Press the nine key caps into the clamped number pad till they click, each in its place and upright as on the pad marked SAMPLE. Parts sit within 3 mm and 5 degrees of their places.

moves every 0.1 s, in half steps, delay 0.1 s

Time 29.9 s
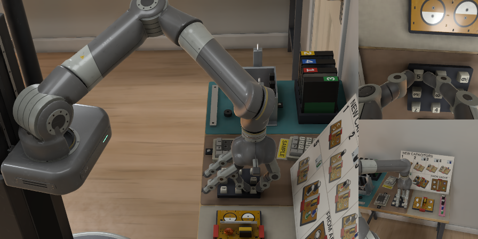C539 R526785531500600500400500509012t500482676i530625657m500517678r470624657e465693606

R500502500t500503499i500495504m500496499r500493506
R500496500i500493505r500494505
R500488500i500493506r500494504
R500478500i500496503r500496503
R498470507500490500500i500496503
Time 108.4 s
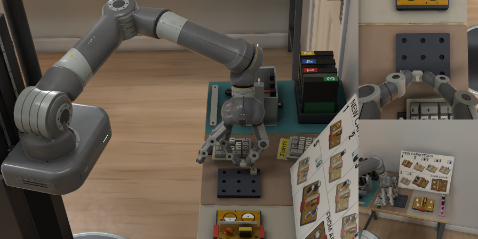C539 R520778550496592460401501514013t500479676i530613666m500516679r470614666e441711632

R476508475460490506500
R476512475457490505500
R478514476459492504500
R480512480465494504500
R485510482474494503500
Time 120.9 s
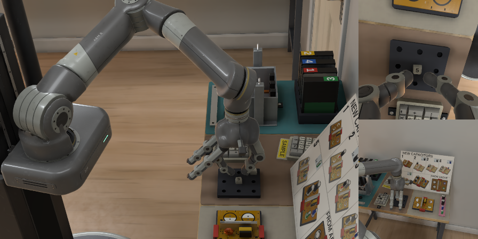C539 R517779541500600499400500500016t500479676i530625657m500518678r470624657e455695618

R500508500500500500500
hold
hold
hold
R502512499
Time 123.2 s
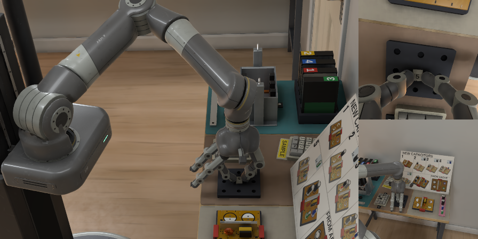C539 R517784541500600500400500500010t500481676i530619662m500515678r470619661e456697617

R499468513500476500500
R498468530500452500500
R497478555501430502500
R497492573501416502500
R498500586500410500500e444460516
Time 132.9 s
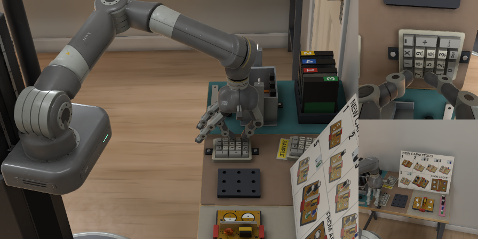C539 R520782581500600500400500508018t500479676i530613666m500520678r470613666e436704633

Rt500499500
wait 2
R500496500500500506500
R497492499500502513500
R480490499500502517500i500504497r500504497
R462494501501500515500i500507494r500508495
R470514505501498508500i500508493r500509493
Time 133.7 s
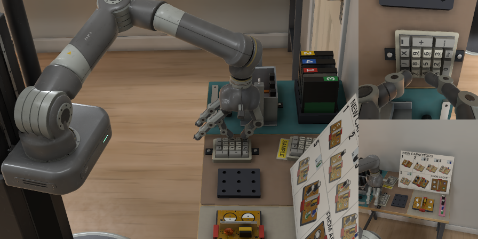C539 R518780581492600500401492509020t500478676i530614666m500521678r470614665e439701631

R490534502500500504500i500507494r500507495
R499530498i500505496r500504496
Rt500497502r500502498
Rt500495503
Rt500494504
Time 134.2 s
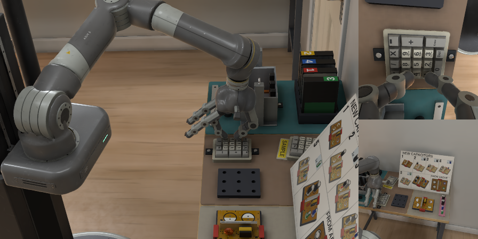C539 R516782582490600501401490509016t500481673i530624657m500521678r470623658e438701631

Rt500493504e507520502
Rt500492504e507538506
Rt500491504e506558511
R496524500500500506500t500491505e508566510
R496524500t500491505e509566507
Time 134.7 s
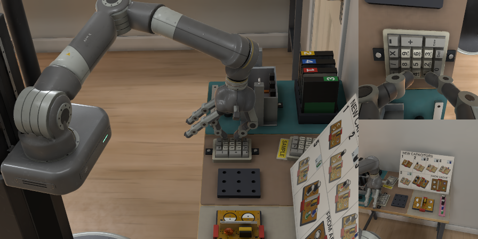C539 R515782582491600501401491509017t500481674i530624657m500521678r470623658e438707633

Rt500490505e513560501
Rt500490505e513560500
Rt500489505e512562498
Re510562498
Rt500488505e509558497
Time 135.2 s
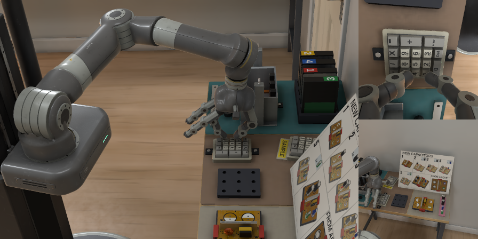C539 R515782582491600501401491509018t500480675i530624657m500521678r470623658e438721634

Rt500487504e511556494
R497512499500500504500t500477504m500509500
R497490499500500500500t500466502m500517500r500501499
R497464499500500496500t500454499m500524499
R497442497502500493500t500464496m500527499
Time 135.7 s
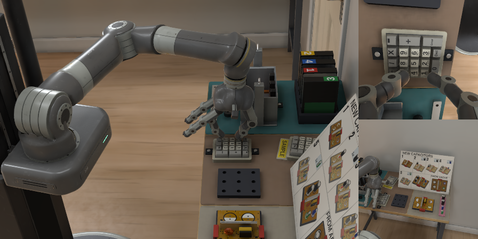C539 R514781582491600501401491509028t500473677i530624657m500525678r470623658e438729634

R490428497502500489500t500479497i500501499m500528499
R486426497505500483500t500485499m500528500
R479426495505500479500t500483500m500527500
R471428491506500475500t500477500m500527500
R466436489506500470500t500484501m500519500
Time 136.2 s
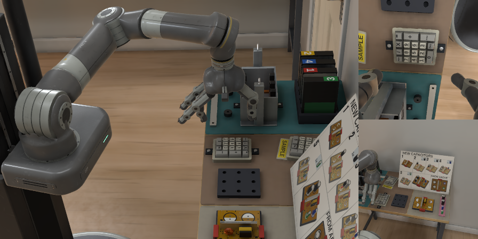C539 R512762581506600504401505509121t500426676i530625657m500571679r470624657e432718637

R462444490507502468500t500491501m500511500e451512518
R462452490508502469500e457520516
R464462490506500475500t500497500m500501500
R471474491504500482500t500497499
R478484493503500486500
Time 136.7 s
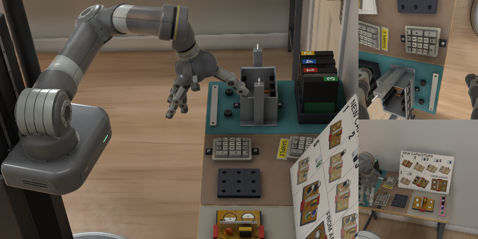C539 R502747579534593510406533511152t500409677i530625657m500591678r470624657e419719641

R488492496502500493500
R497498499501500497500
hold
R500500500
hold
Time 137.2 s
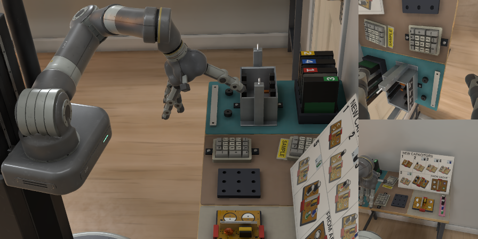C539 R500744578541590512409540511152t500408676i530625657m500591678r470624657e416720642

hold
hold
hold
hold
hold
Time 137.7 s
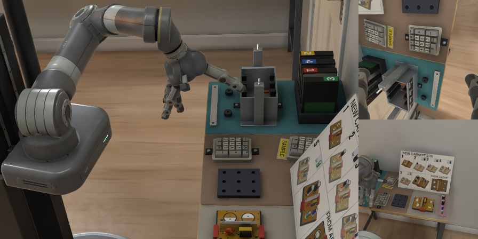C539 R499744578541591512409540511152t500407676i530625657m500591678r470624657e416719642

hold
hold
hold
hold
hold
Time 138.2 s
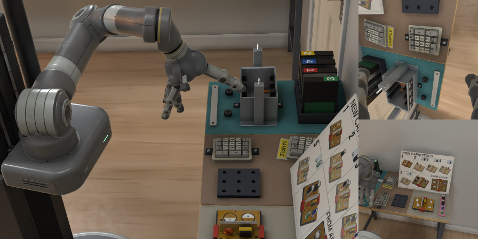C539 R499744578541591512409540511152t500407676i530625657m500591678r470624657e416719642

done
